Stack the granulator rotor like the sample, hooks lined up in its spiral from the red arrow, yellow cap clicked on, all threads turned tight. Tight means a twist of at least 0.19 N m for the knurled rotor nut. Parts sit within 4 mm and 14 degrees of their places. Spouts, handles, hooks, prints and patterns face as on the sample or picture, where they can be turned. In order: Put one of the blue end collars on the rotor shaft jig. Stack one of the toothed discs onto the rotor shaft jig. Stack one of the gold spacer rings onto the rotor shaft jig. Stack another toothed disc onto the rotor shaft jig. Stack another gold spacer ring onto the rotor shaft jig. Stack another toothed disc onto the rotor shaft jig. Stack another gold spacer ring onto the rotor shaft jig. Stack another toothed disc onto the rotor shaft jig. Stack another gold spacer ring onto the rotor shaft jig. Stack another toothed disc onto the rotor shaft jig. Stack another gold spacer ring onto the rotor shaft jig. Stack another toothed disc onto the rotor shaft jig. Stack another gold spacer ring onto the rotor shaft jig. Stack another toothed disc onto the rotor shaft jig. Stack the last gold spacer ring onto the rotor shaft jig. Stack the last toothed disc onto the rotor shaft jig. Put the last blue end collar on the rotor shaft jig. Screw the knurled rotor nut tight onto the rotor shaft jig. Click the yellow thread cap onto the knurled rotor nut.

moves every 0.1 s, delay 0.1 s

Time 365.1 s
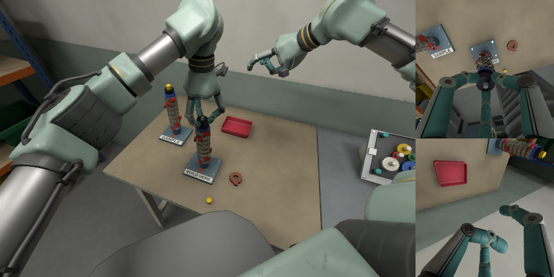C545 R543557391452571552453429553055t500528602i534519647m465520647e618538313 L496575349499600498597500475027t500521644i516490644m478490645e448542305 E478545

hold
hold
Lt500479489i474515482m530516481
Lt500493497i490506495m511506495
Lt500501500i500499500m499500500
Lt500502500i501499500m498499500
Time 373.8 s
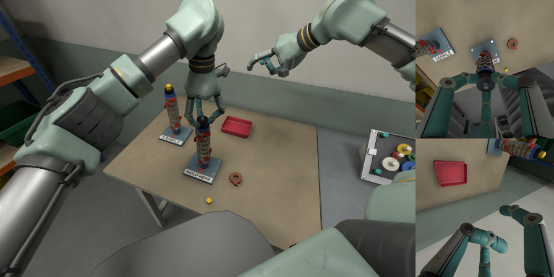C545 R543557391452571552452429553055t500528602i534519647m465520647e618538313 L496576350499600499596500474028t500522644i515488644m477491645e448542305 E478545

Lt500502500i501499500m498499500
L500499496i501499500
hold
L499499497500496500500
L499499498500477500500
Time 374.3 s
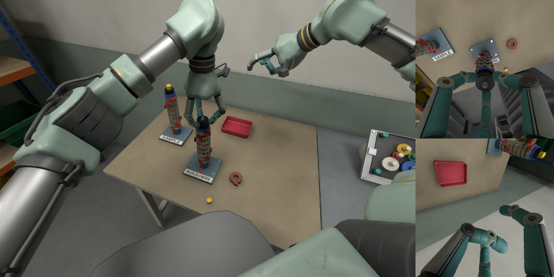C545 R543557391452571552452429553055t500528602i534519647m465520647e618538313 L496576349499600498597500475034t500524644i518486645m475490645e448542305 E478545

L499499498500455500500i498501499
L499499498500439500500i497500499
L499498497501434501500t500498500
L500498498501433501500i496501499
L500498498501433501500i496501498
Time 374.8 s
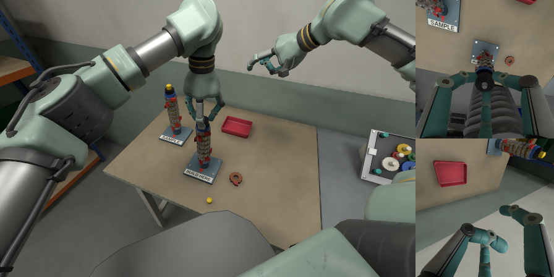C545 R543557391452571552452429553055t500528602i534519647m465520647e618538313 L496576349499600499584501554034t500524644i519487645m475490645e446534304 E478545

L500498498500433500500
L500498497500433500500i494500498
L500498497500433500500
L501498497500433501500i493500498
L501498497500433501500
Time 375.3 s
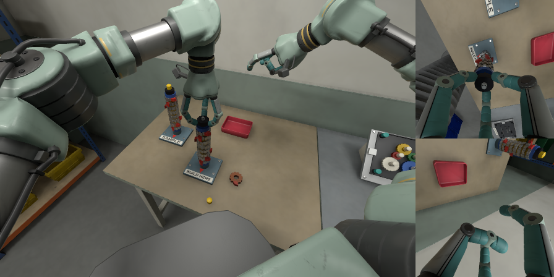C545 R543557391452571552452429553055t500528602i534519647m465520647e618538313 L496576349499600498497502600033t500522644i519487645m475490645e445525302 E478545

L502498498500433501500i492500498
L502498498501433500500e506488496
L502498498501433500500i491500497e505495498
L501499498500433500500e503502500
L501499499500433500500i490501496e504502501
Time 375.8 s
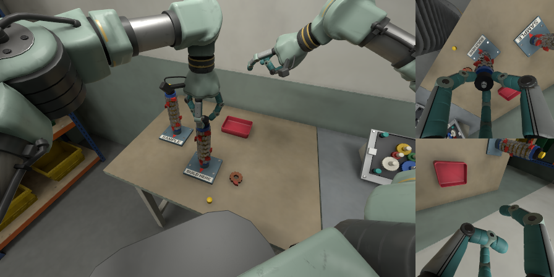C545 R544556392452571552452429553055t500528602i534519647m465520647e618538314 L496575349500600499413500550034t500523644i519486645m475490645e446519300 E478545

L501499499500433501500i490501496e504504502
L501499499500433501500t500499499i489501496e504504502
L501499500500433501500e504504501
L500499500501432501500i489501496e504503501
L499498500501432501500t500497499e503502501
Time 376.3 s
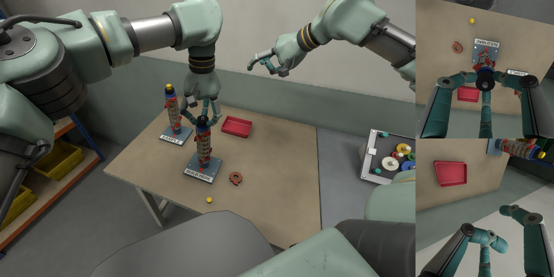C545 R543557392452571552452429553055t500528602i534519647m465520647e618538314 L496576349500600498412499452033t500525644i517487644m475490645e446519301 E478545

L499499500501433501500e503502501
L498498501500433501500t500496499e503503500
L498499500500433501500t500495498e504503501
L497499500501433501500e502503501
L497499500501433501500t500495498i493502497e502501500
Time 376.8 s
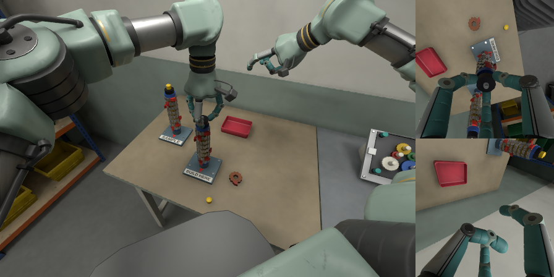C545 R543557392452571552452429553055t500528602i534519647m465520647e617538314 L497576349500600498496498400032t500524644i514486644m475490645e446519300 E478545

L497498499501433501500i494502497e502501501
L497498499500433501500e503501500
L497498498500433501500t500495499i495503498
L497499498500436501500
L498498498501455501500t500495498i495504498
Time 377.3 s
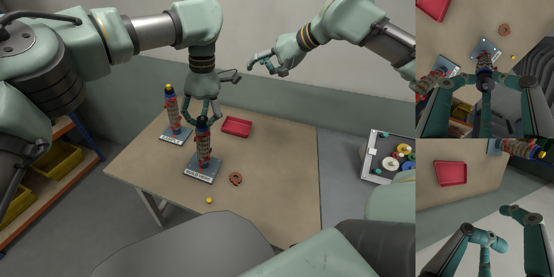C545 R543557391452571552452430553055t500528602i534519647m465520647e618538313 L496576349500600498583499444032t500523644i515486644m475490645e447517299 E478545

Li495504498
L498499497
L498499497500499500500i496504498
hold
Li496504498
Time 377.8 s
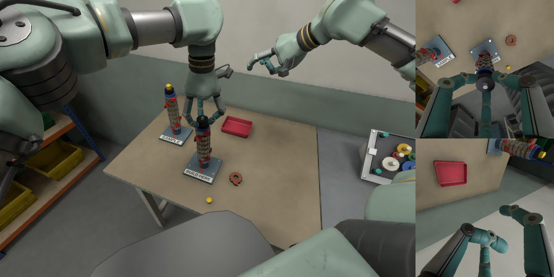C545 R543557391452571552452429553055t500528602i534519647m465520647e618538313 L496576349500600499593500462032t500523644i516486644m474490645e447515298 E478545

Lt500504502i504503501m503498501
Lt500506503i505502502m504498501
Li505501502m504499501
Lm504501500
Lm504502500
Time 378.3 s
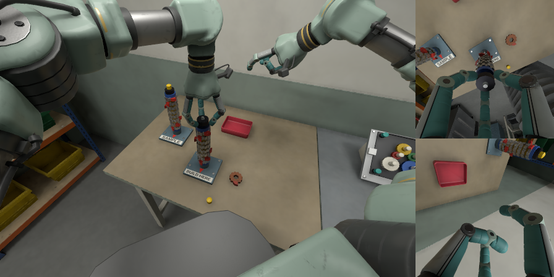C545 R543557391452571552452429553055t500528602i534519647m465520647e618538313 L496575349500600499592500462036t500528647i521488646m478488647e447515299 E478545

Lt500499500i499501500m501500500
Lt500486495i483510492m516509492
Lt500474488i469518480m531517479
Lt500473485i467519475m534520474
Lt500480490i473514482m529516481
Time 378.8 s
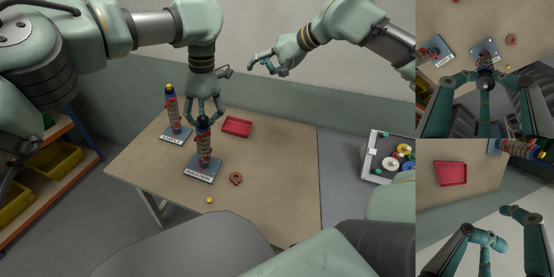C545 R543557391452571552452429553055t500528602i534519647m465520647e618538313 L496576349500600498592500461028t500523645i518491645m481489646e447515298 E478545

L500498498500504500500
L500498498500523500500m528517481
L500499498500545499500
L500499498500560499500t500479489i471514480m530518479
L500499498500566499500t500476487i468516476m533520475
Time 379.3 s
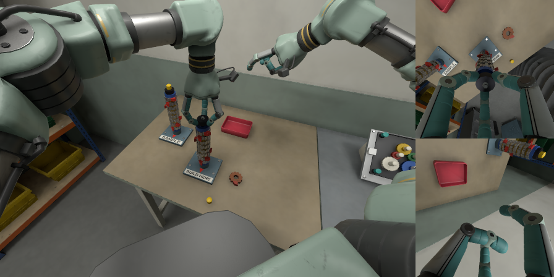C545 R543557391452571552452429553055t500528602i534519647m465520647e618538313 L496576349500600498568499426028t500523645i518491645m481489646e446519300 E478545

L499498498500567499500t500473485i465518472m536521471
L499498498500567499500t500472484i464518471m538522469
L499498498500567499500e503527508
L499499498500567499500
L499499499500567500500
